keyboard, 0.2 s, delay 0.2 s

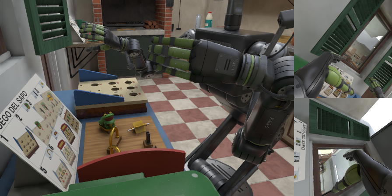R -244 144 849, -98 7 -18, 9 -66 -75, 96, tips 15 -12 123, 21 106 124, 4 106 125, -13 107 122, -28 104 102. L 61 88 451, -63 5 78, 75 29 59, 96, tips 15 12 123, 21 -106 124, 4 -106 125, -13 -107 122, -28 -104 102. Base. Camera 518, 0 41 91, 100 -1 0

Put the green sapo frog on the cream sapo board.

R> d14 f47 s18 i5 l13
